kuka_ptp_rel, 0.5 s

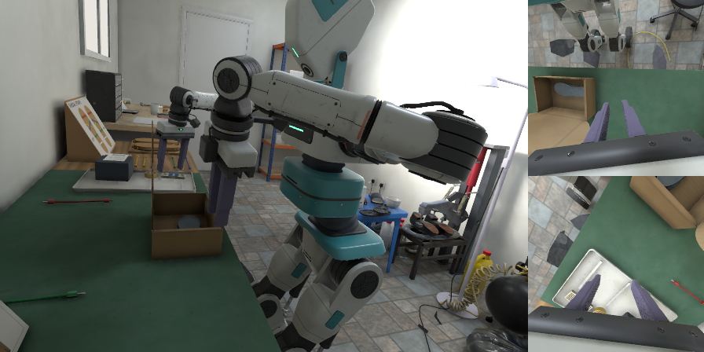R joints 91 54 -87 102 -98 95 -72, 488 -300 106, 10 -12 -99, 87 49 3, 72. L joints 107 68 -93 105 -70 91 -130, 424 291 182, 0 -24 -97, -19 95 -24, 30. Torso joints 313. Base. Camera 539 824 422, -34 -90 -27, -94 31 12

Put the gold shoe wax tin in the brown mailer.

R: PTP_REL {A1 -0.85, A2 8.55, A3 -2.75, A4 -11.85, A5 -5.29, A6 -9.02, A7 -32.10}
L: PTP_REL {A1 0.06, A2 -0.04, A3 0.03, A4 -0.11, A5 0.07, A6 0.11, A7 -0.04}
SET_torso({t1 -0.9})
